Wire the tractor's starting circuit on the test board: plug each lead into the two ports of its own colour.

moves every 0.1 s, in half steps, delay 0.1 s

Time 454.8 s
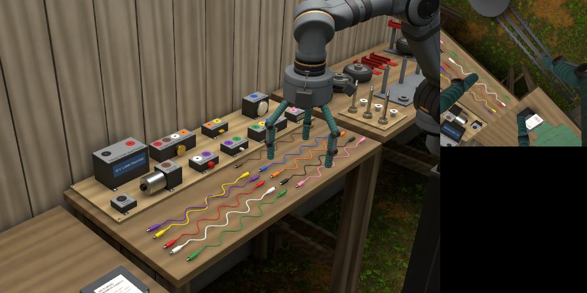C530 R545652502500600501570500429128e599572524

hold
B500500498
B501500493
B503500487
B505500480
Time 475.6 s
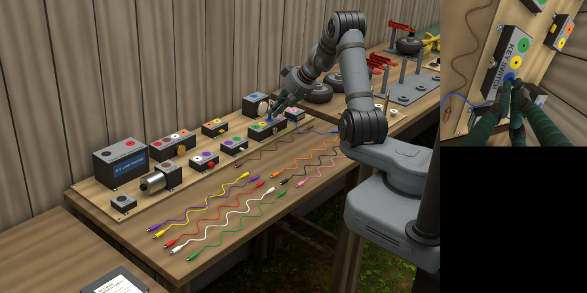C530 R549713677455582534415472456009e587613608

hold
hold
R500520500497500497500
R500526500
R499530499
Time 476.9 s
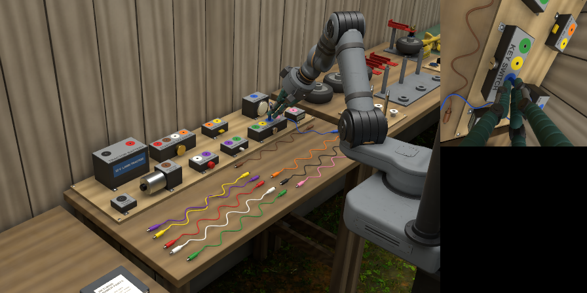C530 R549714677456583533415472456009e587613608

hold
hold
R500496500501500501512
hold
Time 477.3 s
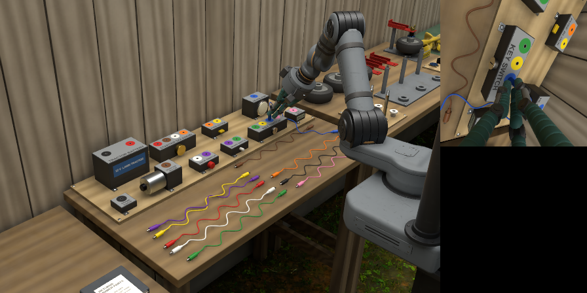C530 R548714677456583533415472456009e587613608

hold
hold
hold
R500502500
R504494496
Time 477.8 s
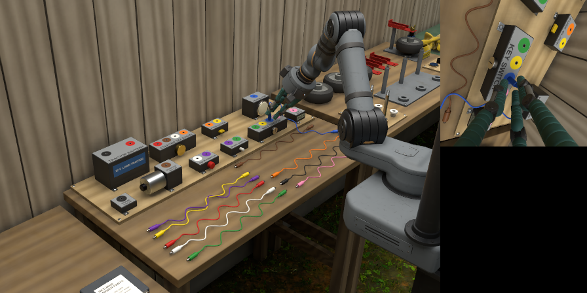C530 R548713677456583534415472456021e587613607

R513484490
R525472483500498497500
R534464477500498494500
R538462478497492486500
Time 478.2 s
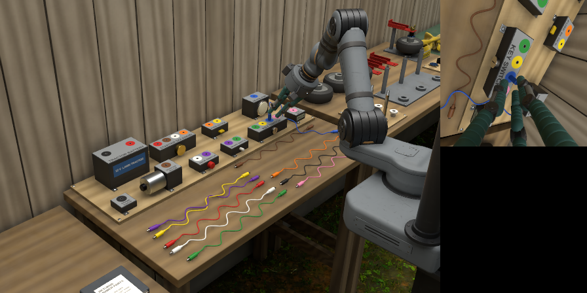C530 R551710675456583534415473455021e589610605

R539470483491486472500
R547480495490482459500
R557488505488478452500
R565494511490476448500
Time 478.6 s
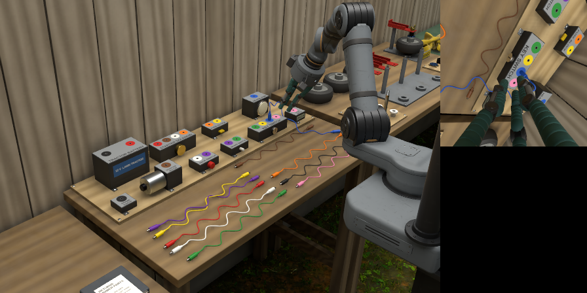C530 R560703671470591527415487448021e590605601

R567502518490476445500
R564506521490478445500
R562510525490478445500
R560514525490476448500
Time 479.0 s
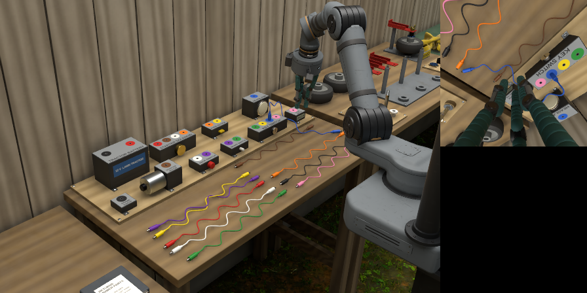C530 R574702674504599516426513434021e586610608

R558516523488476446500
R557520522490476445500
R553528521491476446500
R545538519491476446500
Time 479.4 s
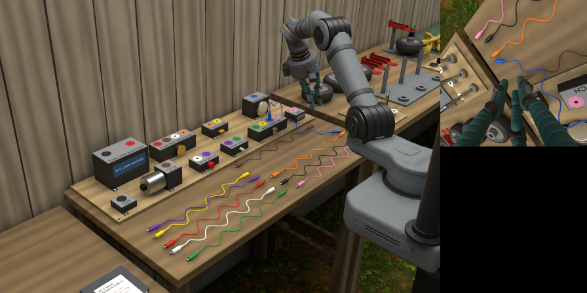C530 R587705679539591511449532420021e579622618

R537548517491476446500
R526550511491478449500
R516546507491480458500
R510540504495486470500
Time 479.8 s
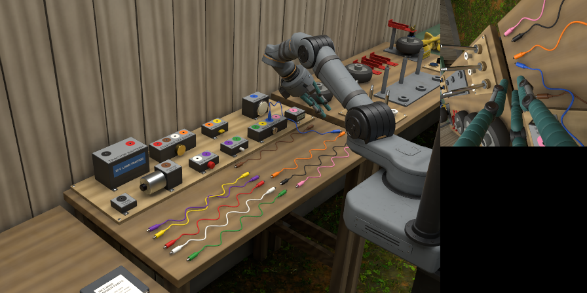C530 R596715683568572514477540411021e569638623

R509532503498492484500
R506522503
hold
R500502500
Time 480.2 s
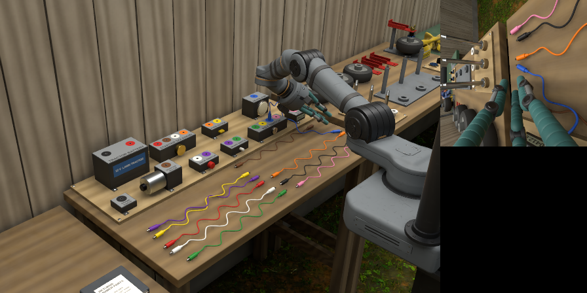C530 R597722683577562518489540409021e565648625

hold
hold
R506504494
R514508489
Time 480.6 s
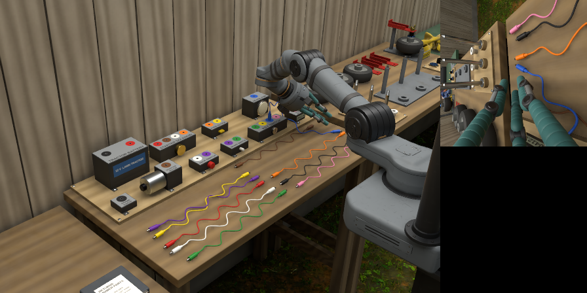C530 R597722683577562518489540409021e566648625

R524512481
R528516477
R521520481
R514522489
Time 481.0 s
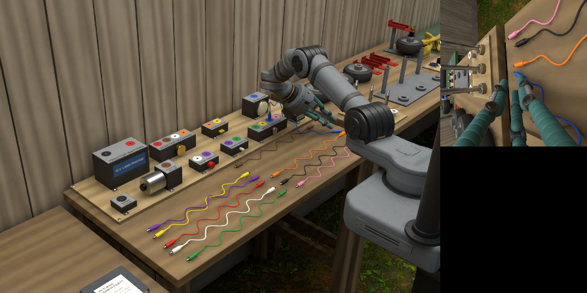C530 R602724680577562518489540409021e567644624

R507520496
R504516499
R501512501
R501508501
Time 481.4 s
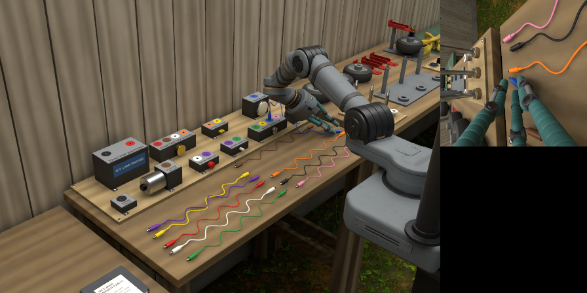C530 R604729678576562518489540409021e567645625

hold
hold
R501506501
R501508501500500500479
hold
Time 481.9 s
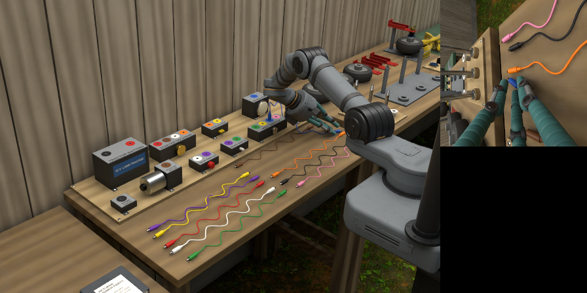C530 R604729678577562518489540409021e567645625

R500508503
hold
hold
hold
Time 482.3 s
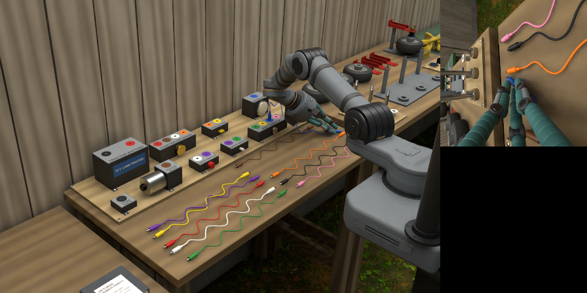C530 R604730678577562517489540409009e567646625

hold
hold
R501494501
R501482501
R501468501503504508500
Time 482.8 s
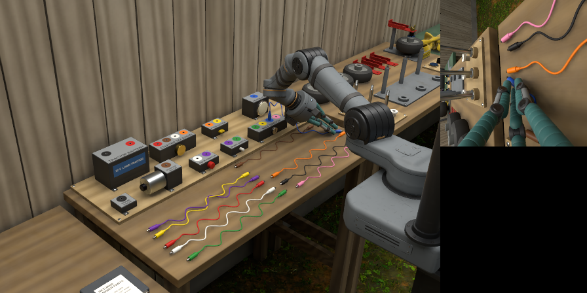C530 R604730678577562518489540409009e567646625

R499458501506508517500
R492448506507514530500
R480442514510520541500
R468446522513524547500
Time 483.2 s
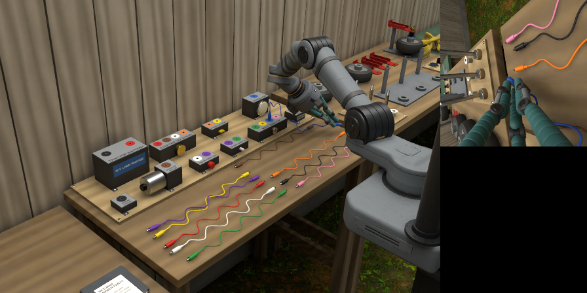C530 R603721679569570516479541411009e572635623

R456456524512524548500
R447466529513522549500
R445472530515522548500
R445474530515524548500
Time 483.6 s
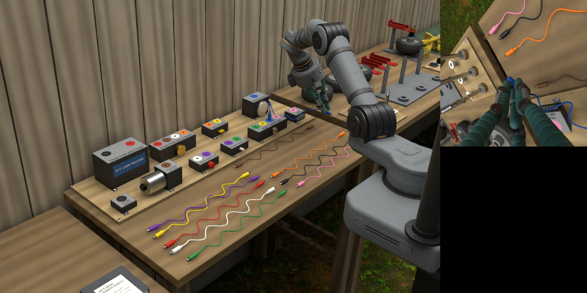C530 R594711684543589514450537422009e581625621

R442476530515524551500
R439478530515522551500
R438480529515522551500
R434480530515524551500e520486488
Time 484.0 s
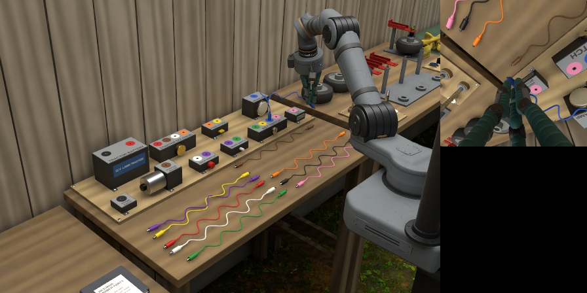C530 R582706690512597519426522436009e588620620

R430480532515524551500e514490489
R423482533515522551500e508494489
R418482535515522551500e504496490
R411484536515522548500e496500493
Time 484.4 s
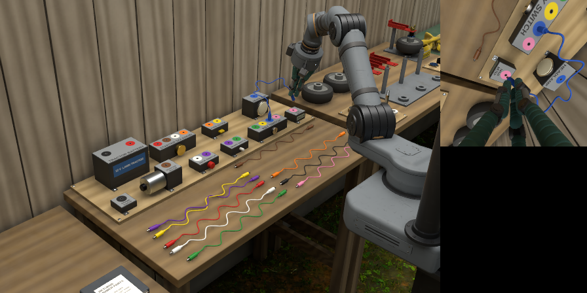C530 R567701697480593530412497452009e591618618

R407484538512520542500
R407488538510516532500
R414494536507512524500
R432502532506506514500
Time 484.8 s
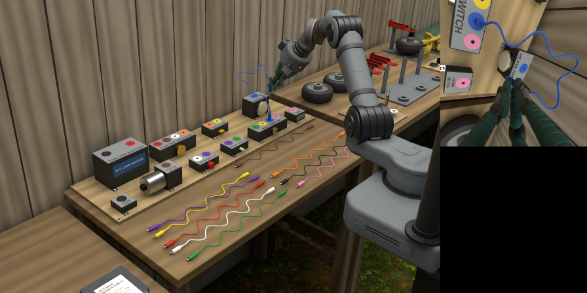C530 R548698705459581542410474464009e588620618

R452510526504502507500
R469514520
R480512514
R490508507
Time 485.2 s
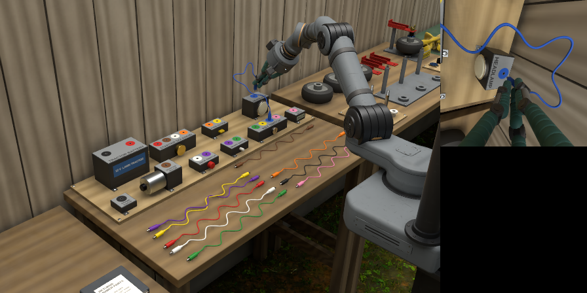C530 R537699711456577546411469466009e583626622

hold
R500500500
hold
hold
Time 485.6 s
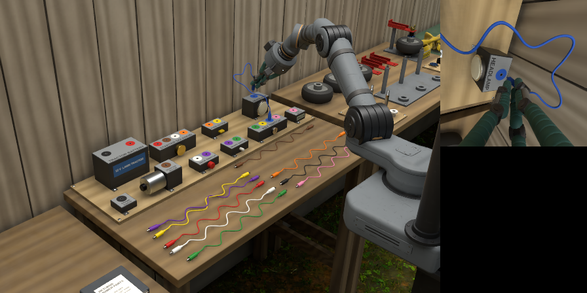C530 R535700712455577546411469466009e583628623

hold
R503512500499500499500
R507522501
R506522500
R503514500
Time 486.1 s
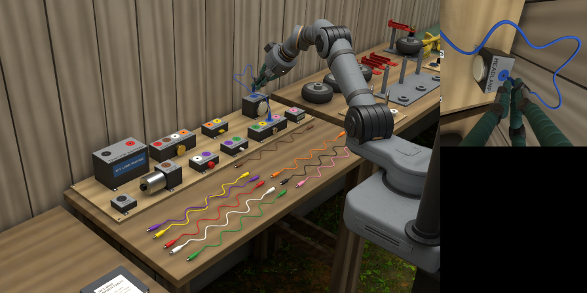C530 R536702712456577545411469466009e583629624

R499510499
R500510500
R500514500
R501522499
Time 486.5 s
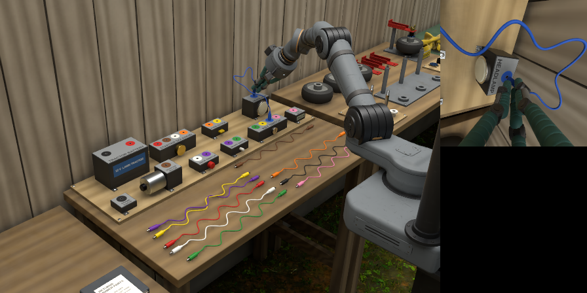C530 R536705712456577546411469466009e583630624

R501528499497500497500
R501536499
R500538500
R500544497
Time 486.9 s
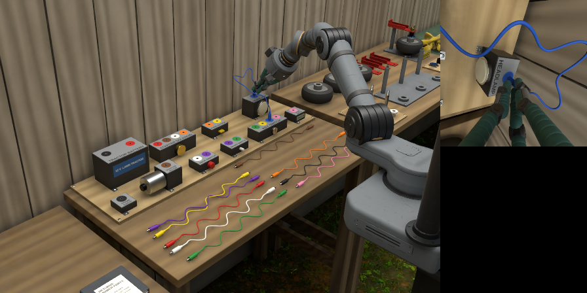C530 R536706712455576547411469466009e583630624

R499538499494500497500
R501534499
R500524500
R500514500
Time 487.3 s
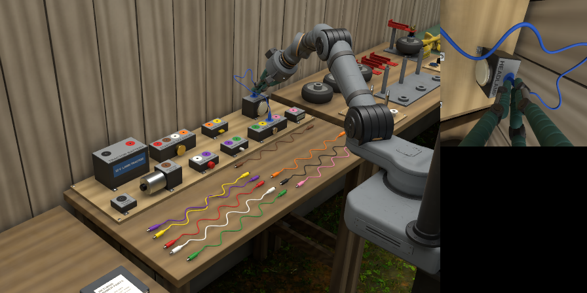C530 R536707712455576547412468465008e583631624

R499506501
R499500501499500499500
hold
hold
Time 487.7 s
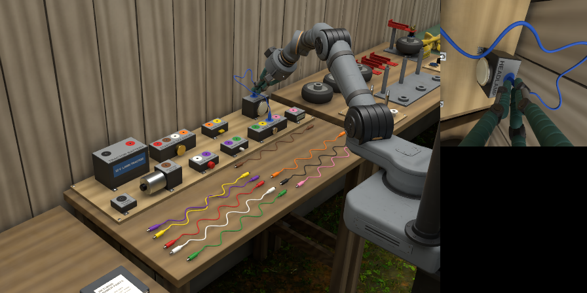C530 R536707712456578545411469466008e583631624

hold
hold
R499500501500500500512
hold
hold
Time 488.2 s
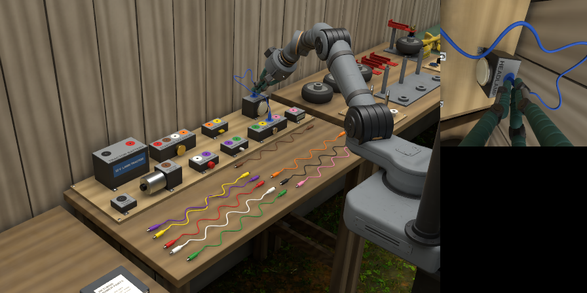C530 R536707712456578545411469466009e583631624

hold
hold
hold
R504494496
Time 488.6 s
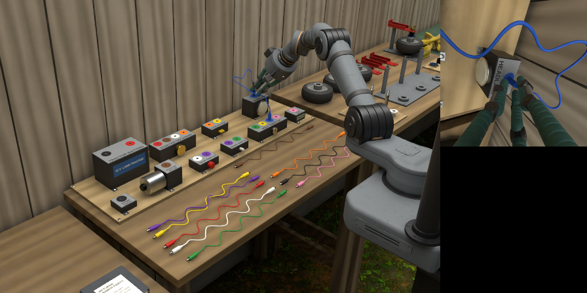C530 R536707712456577545411469466021e583631624

R513482487
R525466474
R538448461
R545440454500498497500
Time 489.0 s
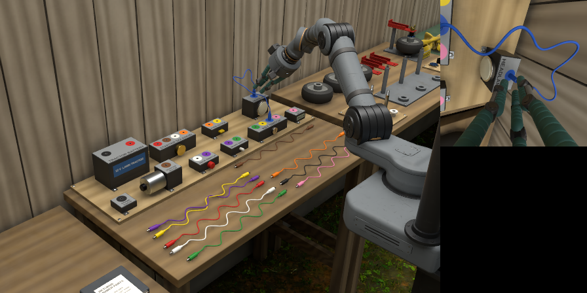C530 R540701708456577546411469466021e584626621

R549442453499496493500
R546454456498488482500
R543470461498480470500
R546486464500474460500
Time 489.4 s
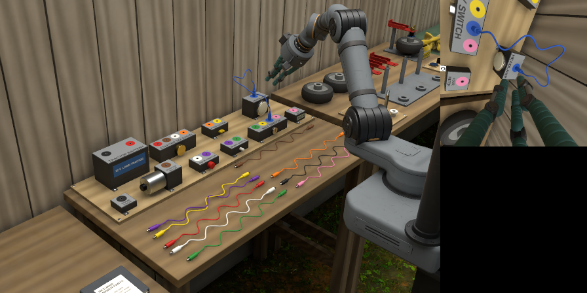C530 R550689699460581544411477461021e589613612

R553496466500470452500
R555506464499466449500
R555518467501468448500
R553530468501468448500
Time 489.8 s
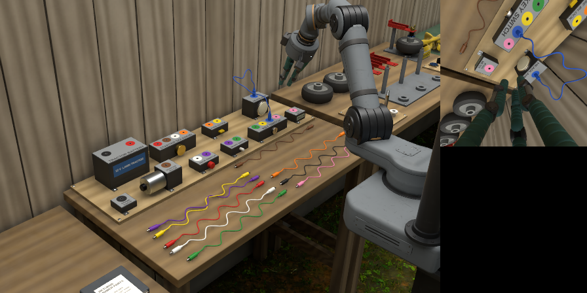C530 R561689691480591538420507441021e588609608

R549534470501468448500
R551536471501468448500
R551536471501466448500
R551536474502468449500
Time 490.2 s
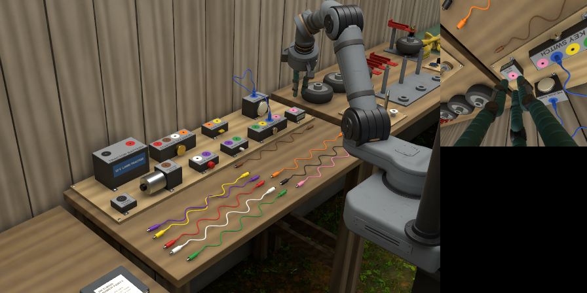C530 R572696685506593537445534424021e584608604

R549536473502468449500
R549536473501468448500
R549536473501468448500
R548538474502468449500
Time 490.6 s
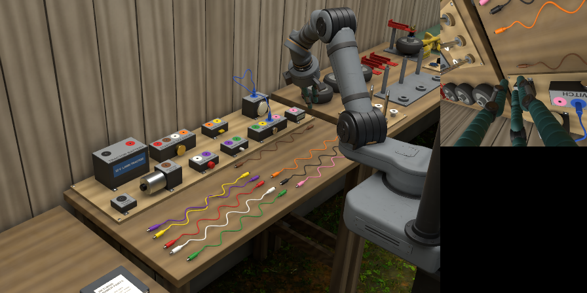C530 R583704679530585543481549415021e578609600

R548538474502468449500
R546540475502468449500
R545542480504468448500
R538542490502470452500e473556507
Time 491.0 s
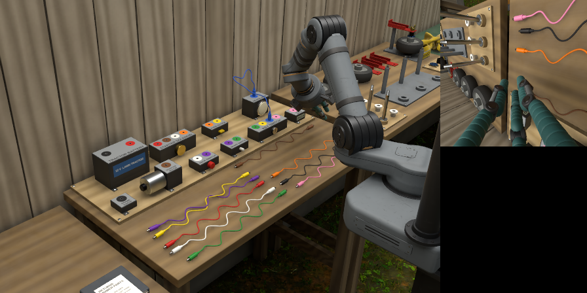C530 R594713673547570553521550416021e572613598

R527538501502474460500
R518534507503482472500
R511528511501492484500
R507520510
